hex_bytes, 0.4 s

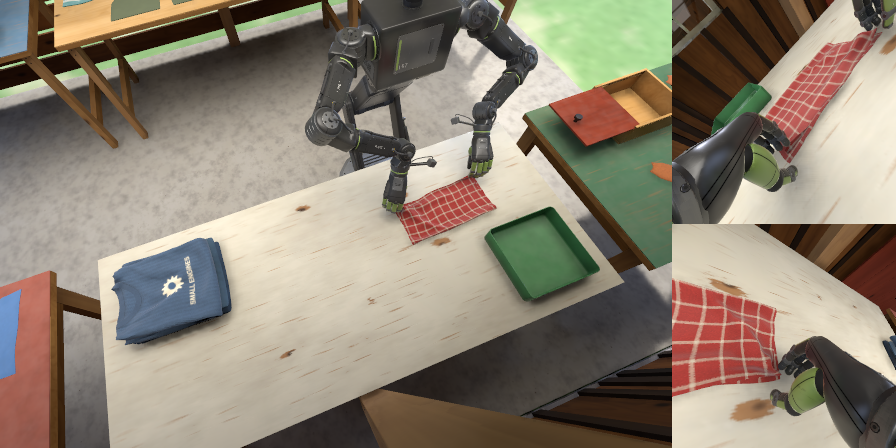R 185 1106 611, 2 100 8, -19 9 -98, 32, tips 15 23 124, 21 70 125, 4 70 125, -13 70 122, -28 72 109. L 482 1111 753, 0 98 -21, 4 21 98, 31, tips 15 -23 124, 21 -70 125, 4 -70 125, -13 -70 122, -28 -72 109. Base. Camera 1138, -4 90 43, 100 4 0

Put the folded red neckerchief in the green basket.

7E87A764C7267ED66FAB28008008008008008008008008008008008008008008008247ED6AE77581F857ABE800800800800800800800800800800800800800800800800800800
